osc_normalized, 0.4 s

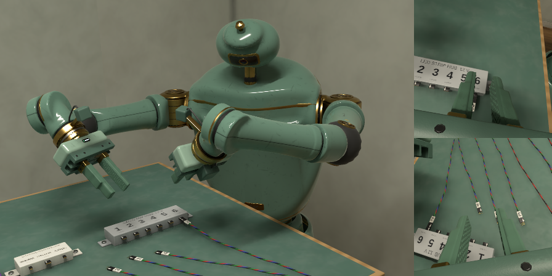R 714 -146 133, 16 75 -65, 98 -20 1, 34. L 593 -53 121, -45 -61 -65, -81 59 0, 20. Camera 1483 314 483, -91 -31 -28, -32 95 -3

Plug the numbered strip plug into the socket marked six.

done
